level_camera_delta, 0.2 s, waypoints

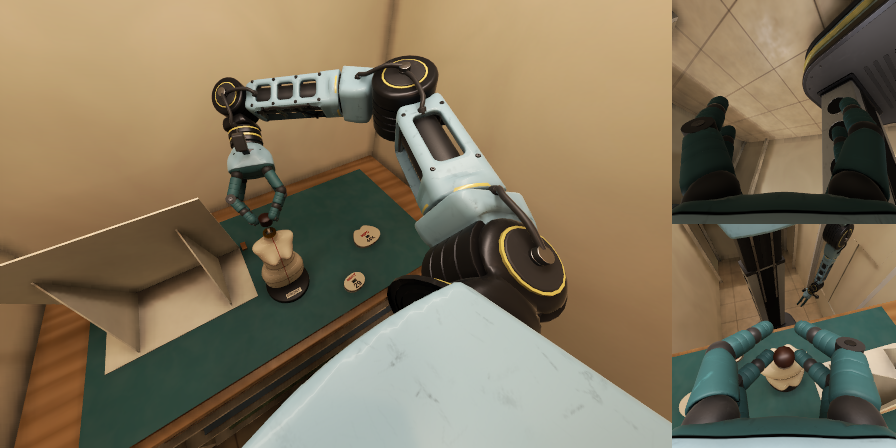R -139 320 285, 22 61 -76, -96 0 -28, 21, tips 19 -19 131, 19 19 131, -19 19 131, -19 -19 131. L -109 974 -375, 39 90 -20, 8 19 98, 112, tips 19 66 131, 19 -66 131, -19 -66 131, -19 66 131. Base. Head -46 50. Camera 1479, 0 77 64, 100 0 0

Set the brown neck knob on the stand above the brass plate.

R502502494501501500500t500500500i500500500m500494498r500507499 L500500500500500500500 B500500500 E501500
